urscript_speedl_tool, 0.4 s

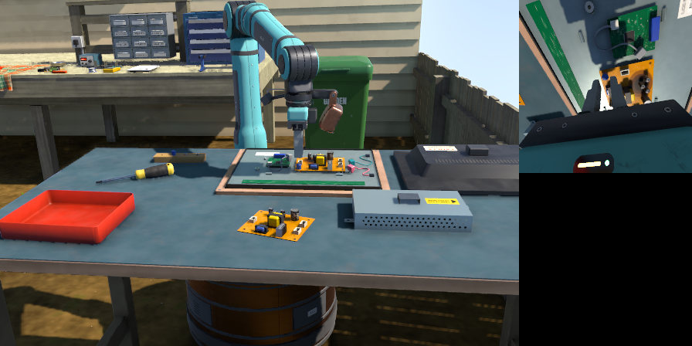R 88 375 1212, -1 100 0, 14 0 99, 18. Base. Camera 1296, -1 33 94, 100 4 0

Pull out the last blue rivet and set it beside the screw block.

speedl(in_tool([0.000, 0.001, 0.004, 0.00, 0.00, 0.00]), a=5)
rq_move(213)
set_base([0.000, 0.000, 0.000])
